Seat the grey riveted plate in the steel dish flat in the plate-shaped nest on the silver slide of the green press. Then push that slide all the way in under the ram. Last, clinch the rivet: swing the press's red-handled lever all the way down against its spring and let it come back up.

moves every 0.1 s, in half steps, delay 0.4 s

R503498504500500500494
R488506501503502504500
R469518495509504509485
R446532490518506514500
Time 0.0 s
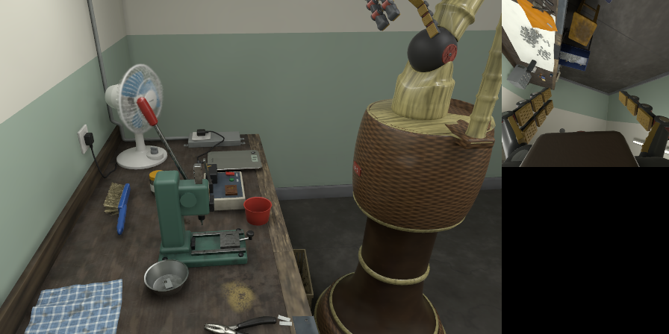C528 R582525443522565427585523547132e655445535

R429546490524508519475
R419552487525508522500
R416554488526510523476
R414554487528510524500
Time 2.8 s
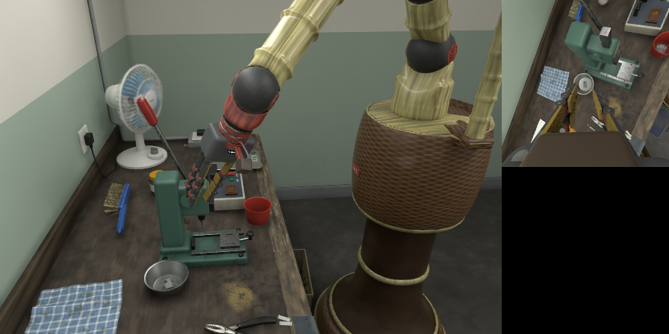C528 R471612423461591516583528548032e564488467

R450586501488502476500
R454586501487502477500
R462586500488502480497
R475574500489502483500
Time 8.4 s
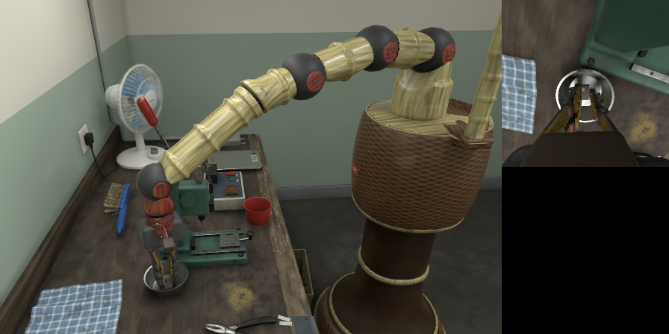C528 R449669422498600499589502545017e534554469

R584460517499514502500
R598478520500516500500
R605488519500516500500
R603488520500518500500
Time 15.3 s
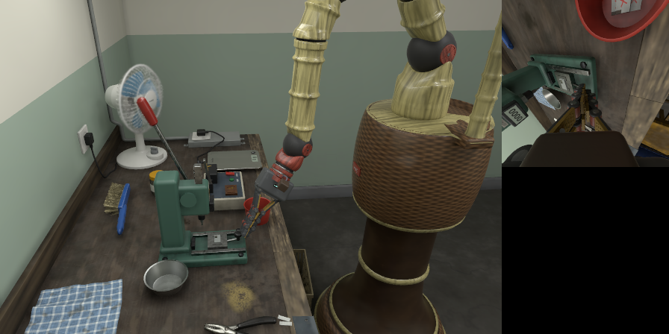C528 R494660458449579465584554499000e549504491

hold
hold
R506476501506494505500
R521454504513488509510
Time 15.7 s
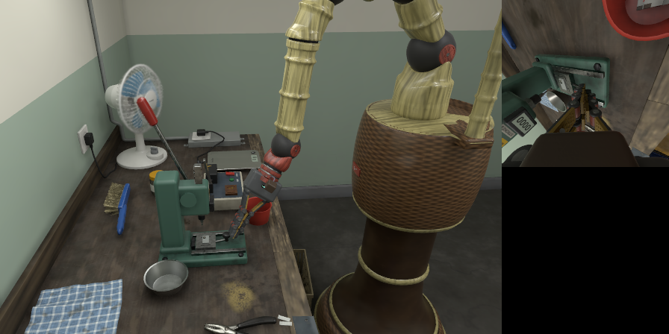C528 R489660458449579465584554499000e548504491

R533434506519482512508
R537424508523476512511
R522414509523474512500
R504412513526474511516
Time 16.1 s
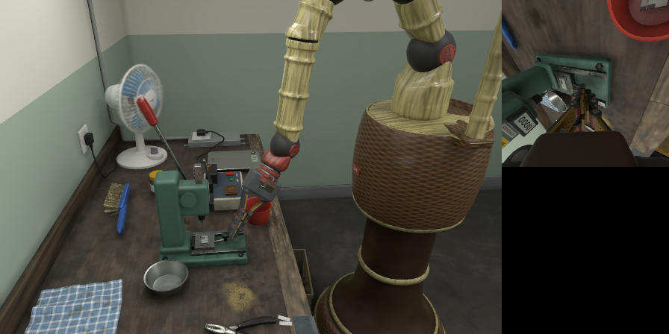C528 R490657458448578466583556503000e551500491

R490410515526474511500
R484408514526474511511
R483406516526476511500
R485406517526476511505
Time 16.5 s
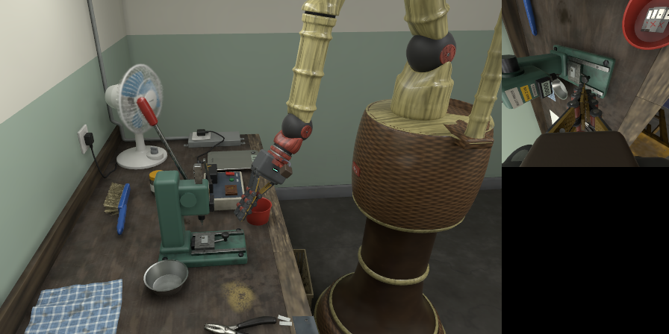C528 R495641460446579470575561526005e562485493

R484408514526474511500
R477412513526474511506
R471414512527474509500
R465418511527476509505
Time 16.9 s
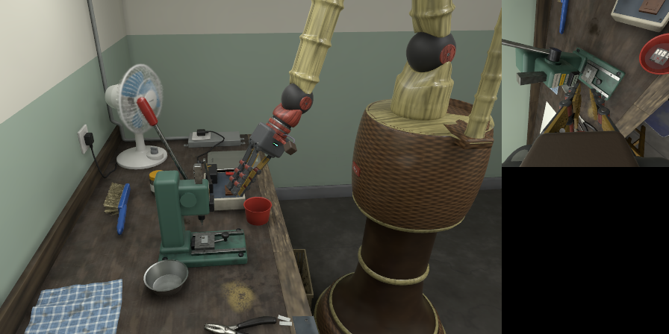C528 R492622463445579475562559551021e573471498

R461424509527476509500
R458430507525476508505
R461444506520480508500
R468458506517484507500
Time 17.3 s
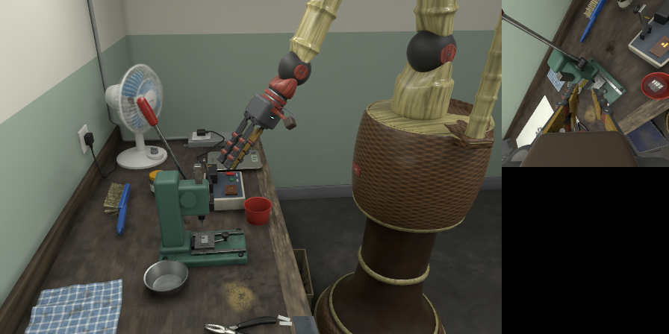C528 R487603465443580480545551573030e581460502

R472464506515486506500
R470464505513488505505
R471466503513488505500
R471470503513488505500
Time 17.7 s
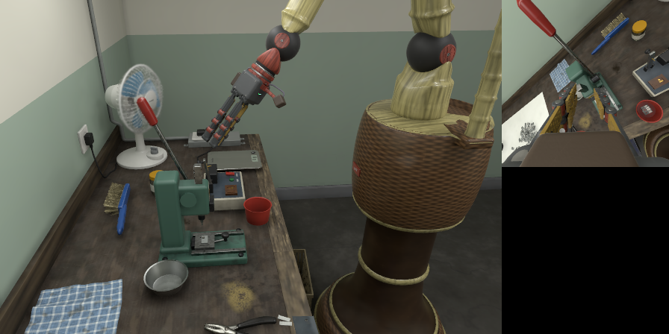C528 R478590466441579484530540586037e579453502

R471472503513490505500
R470470500512490504500
R468468501514488503504
R459464501516484504500
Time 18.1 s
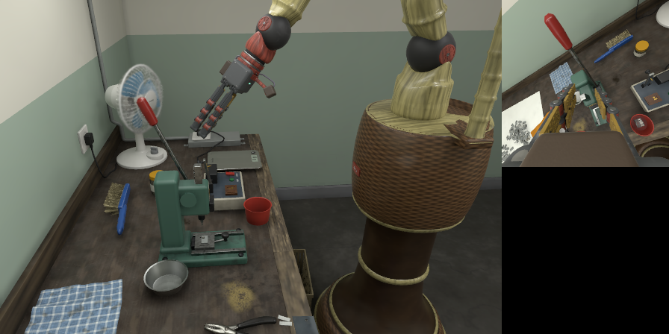C528 R471584466440579486520532593042e579452502

R453460500518482505505
R445452501521480507500
R439446500524478506503
R445450501521480507500
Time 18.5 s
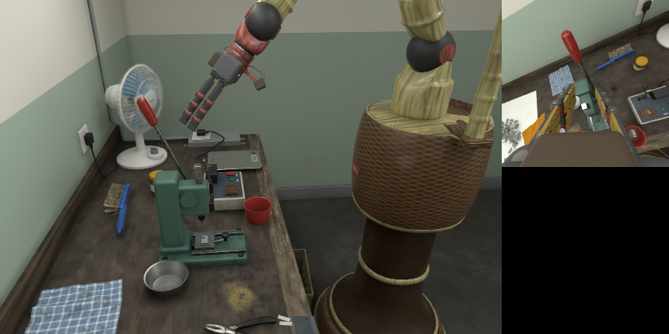C528 R464578466439579489512522597046e578452502

R459462501517484507500
R476476503512490504500
hold
hold
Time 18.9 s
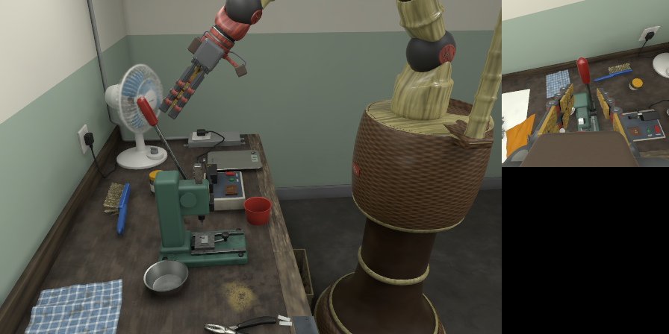C528 R451568465438578492496507600052e575454502

hold
hold
R492510503499500502495
R479524501499500502488
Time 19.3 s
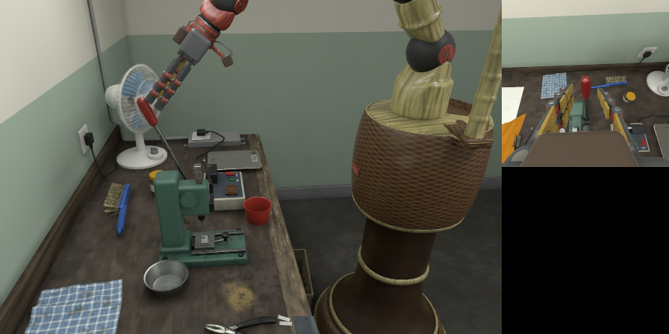C528 R446564465437577494490500600052e574455502

R472536501
R470538500500500500460
R475530500499500502460
R483520502499500502460
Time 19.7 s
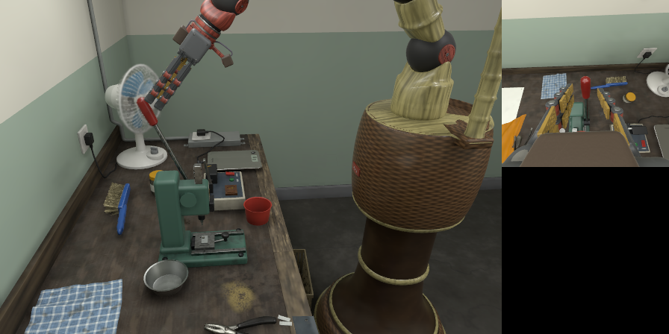C528 R445566465436577494490500600052e571457501

R494506503499500502464
hold
hold
hold
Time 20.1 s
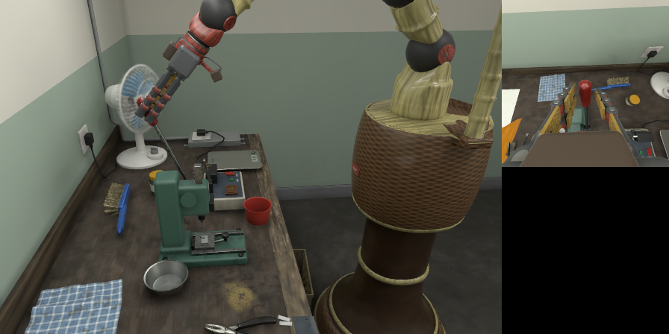C528 R438574465436577494490500600032e564462499

hold
R505496503
R518492505
R536486505
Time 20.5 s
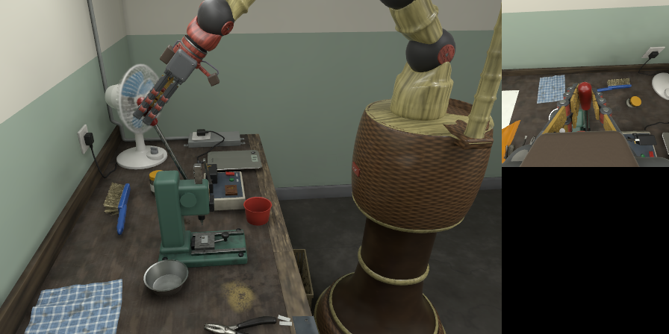C528 R438575465436576493490500600024e564462499

R561480509
R583478509
R600484512
R611492513
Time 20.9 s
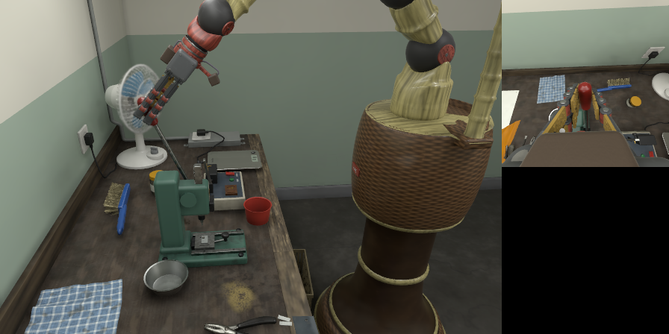C528 R439574465435576493490500600024e566460500

R615504513
R613514512500500500500
R611526513502500501500
R609538512
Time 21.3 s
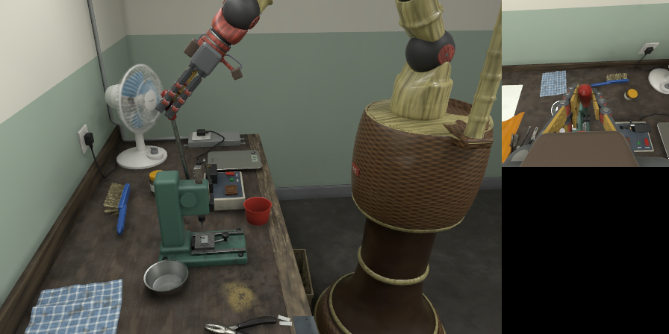C528 R457571467435576493490500600024e580451503

R604550512503500499500e513494489
R601560510503500499500e500500482
R592570510e488512476
R586580509500498500500
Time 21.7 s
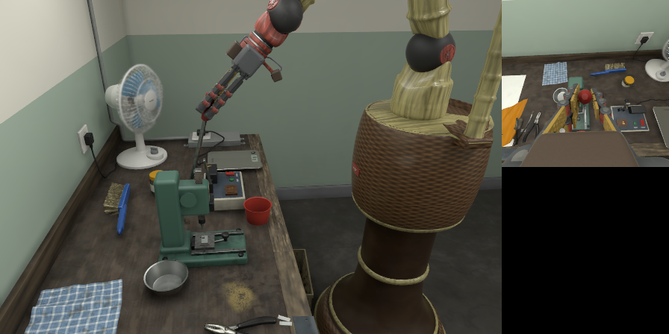C528 R480574469434575493491501600024e593446505

R575586508
R567594506500498500500
R556600505500500500500
R546604503500500500500
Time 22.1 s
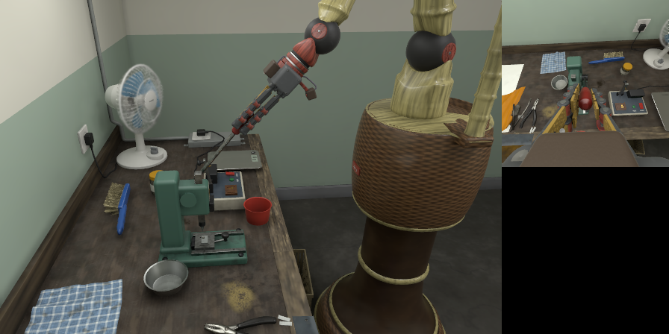C528 R500588471433574494491500600024e593447501

R532602503502500501500
R521600502
R512592502503500499500
R504580500502500501500
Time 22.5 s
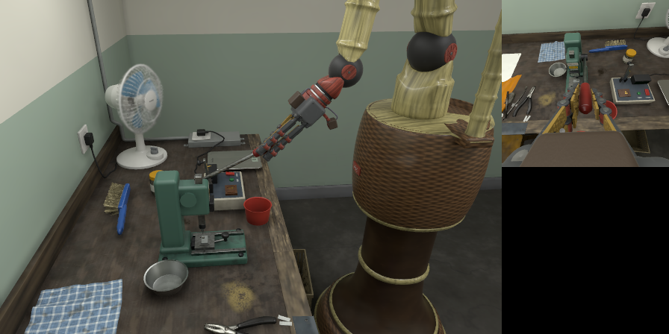C528 R513608472430571493491501600024e580460489

R500566500
R498550499
R498536499498500499500
R498528499
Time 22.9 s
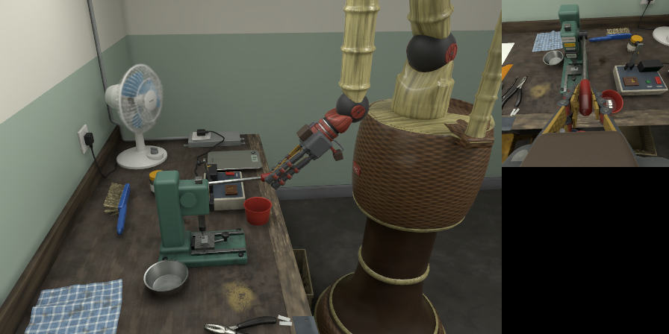C528 R517629473429570493490500600024e567479477

R500518500
R500512500
hold
hold
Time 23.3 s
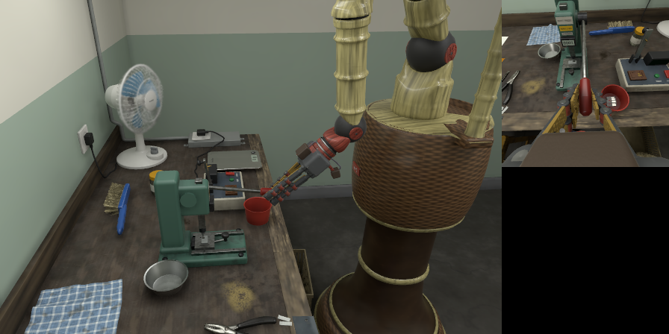C528 R516639472428569493491500600024e562488473

R504490500
R506466501500500496500
R506438501500500496500
R504412500501500498500
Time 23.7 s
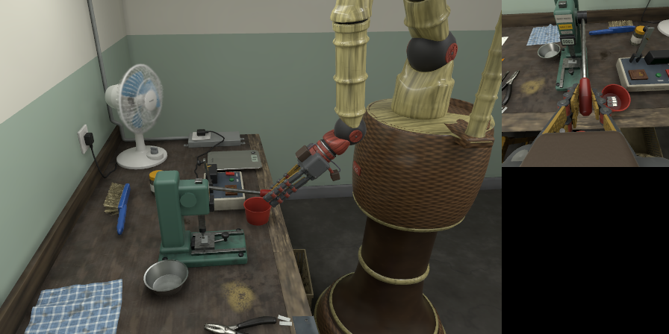C528 R516639472428569493491500600024e562488473

R496394500
R485390499500500500500
R472390497499500497500
R462392496499500497500
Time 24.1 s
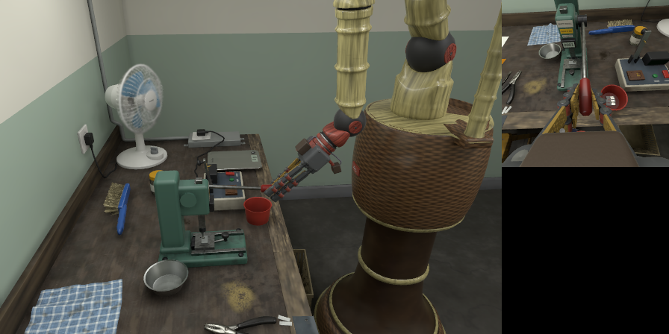C528 R517630473430572493491500600024e570474480

R451396495
R440402494500502500500
R429408493
R421414492498502499500
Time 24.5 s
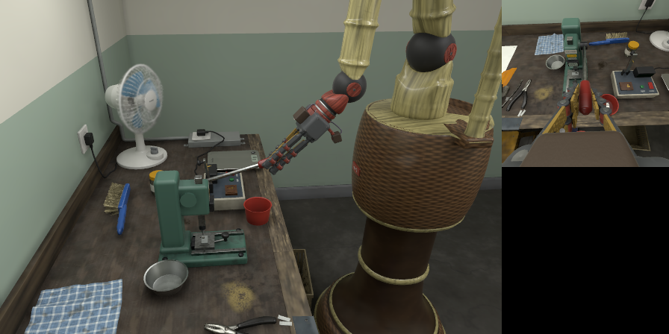C528 R513607472433574493490500599024e586454494

R412424490
R404430490498500499500
R399442490
R393452489
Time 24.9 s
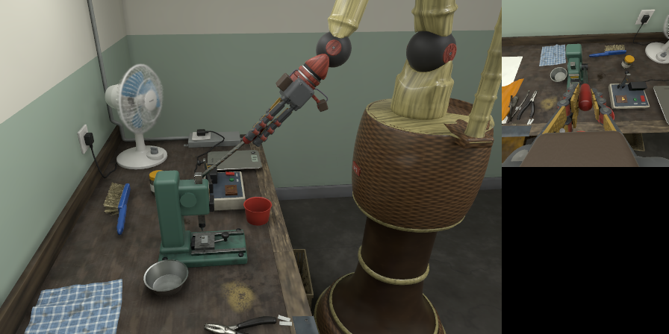C528 R500588471434575494490499600024e594446503

R390464490499500502500
R387476491500500500500
R386488490
R387498491
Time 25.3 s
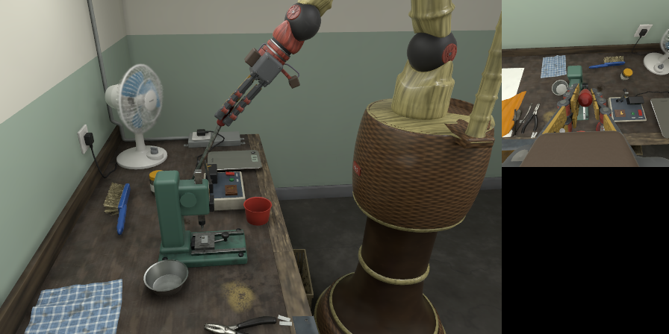C528 R480575469435576494490500600024e588447504

R398508492
R415514494
R440512498
R462508500
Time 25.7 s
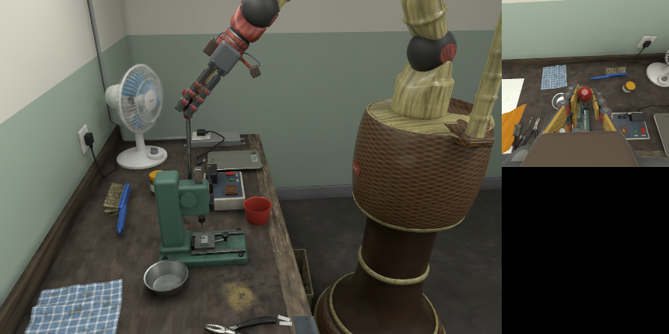C528 R456571466437577494490500600024e575454501

R483502502
R496498503
hold
R501496503
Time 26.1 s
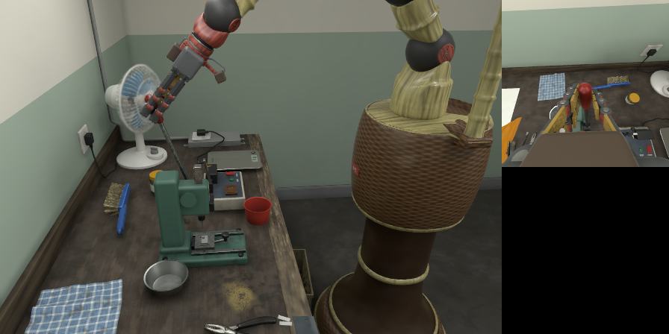C528 R440574465436577494491500600024e565461499

R501496503500500500518
hold
hold
hold
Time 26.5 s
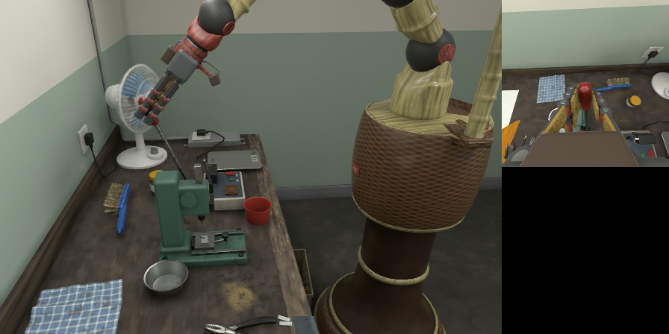C528 R438575465436576494491500600024e564461499

hold
hold
R504496502500500500505
R514484503
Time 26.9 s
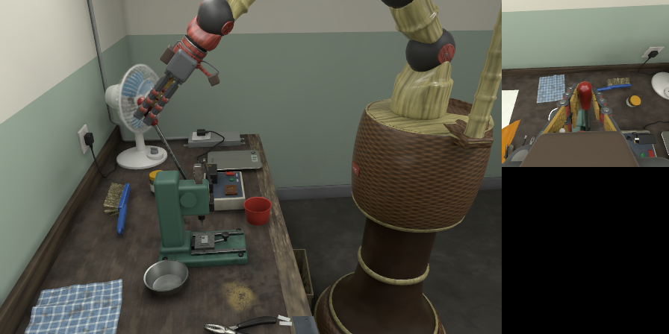C528 R438575465436577494491500600031e564461499

R527468505499500502512
R540452505
R548444507500500500515
R548442507
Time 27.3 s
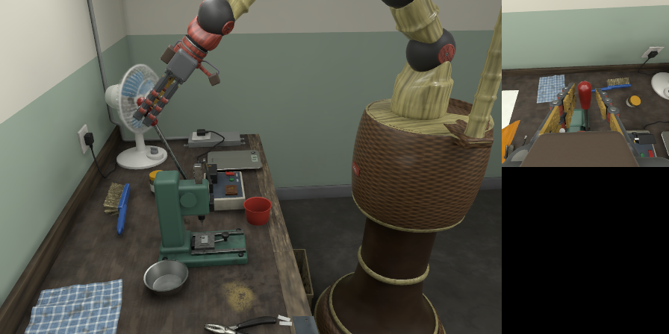C528 R438574465436577494491500600047e565461499

R544448507501500498507
R534458504
R525470504
R512484502
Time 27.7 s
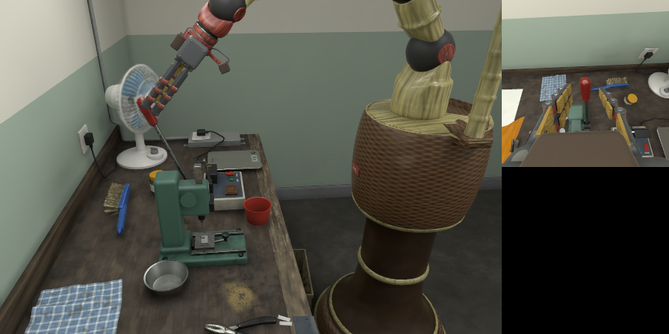C528 R447564466435576494491500600066e575453502

R505492503
hold
hold
hold
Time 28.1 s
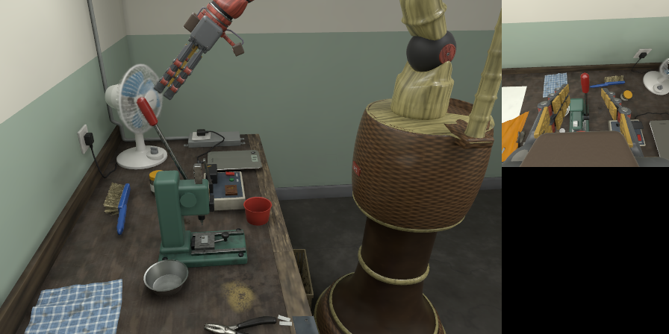C528 R453557466436576494490500600070e582450504

hold
R505496503
hold
hold
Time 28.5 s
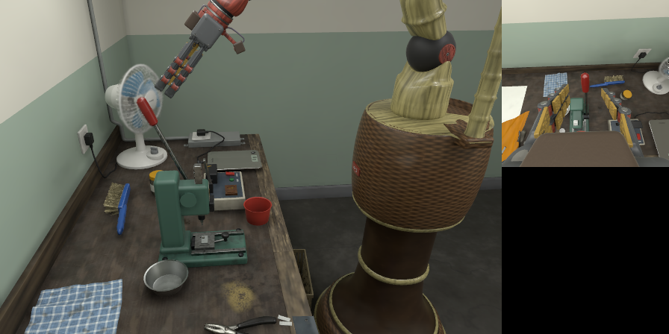C528 R453557466436577494490500600070e582449504

hold
hold
hold
hold
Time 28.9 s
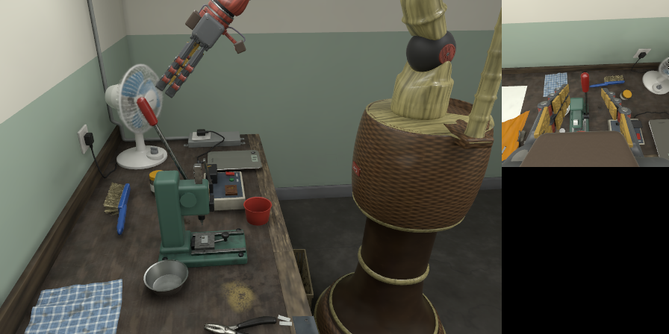C528 R454557466436577494490500600070e582449504

hold
hold
hold
hold
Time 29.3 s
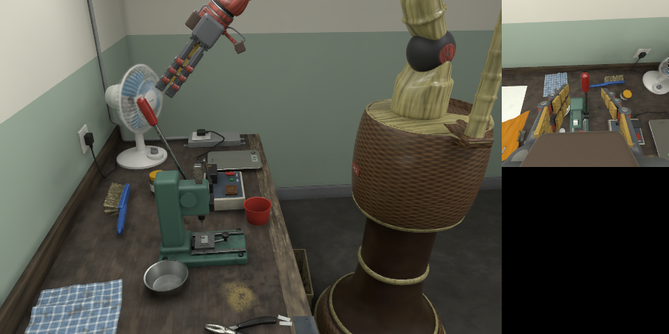C528 R454557466436577494490500600070e582449504

hold
hold
hold
hold
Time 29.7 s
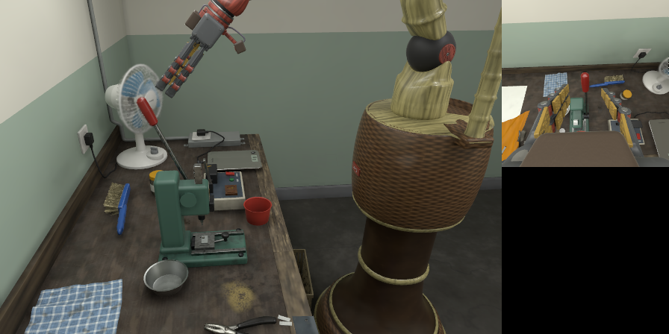C528 R454557466436577494490500600070e582449504

done
